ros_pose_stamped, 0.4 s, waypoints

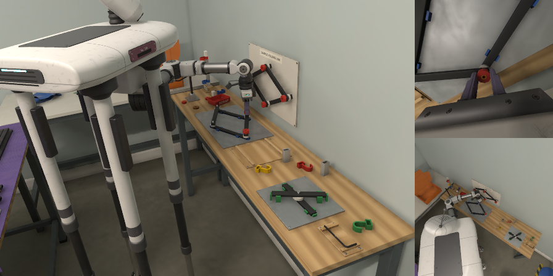R 653 -297 53, 0 -1 -100, 92 39 -1, 27. Base. Camera -803 -767 723, 80 38 -47, 39 -92 -9
pose: {position: {x: 0.6531, y: -0.2971, z: 0.0526}, orientation: {x: 0.552, y: 0.834, z: -0.004, w: 0.000}}
gripper: {position: 0.0270}
base: {forward: 0.0000, left: 0.0000, turn_left: 0.000}

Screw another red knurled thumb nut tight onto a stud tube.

pose: {position: {x: 0.6535, y: -0.2981, z: 0.0526}, orientation: {x: 0.163, y: 0.987, z: -0.009, w: -0.002}}
gripper: {position: 0.0370}
base: {forward: -0.0002, left: -0.0001, turn_left: 0.000}
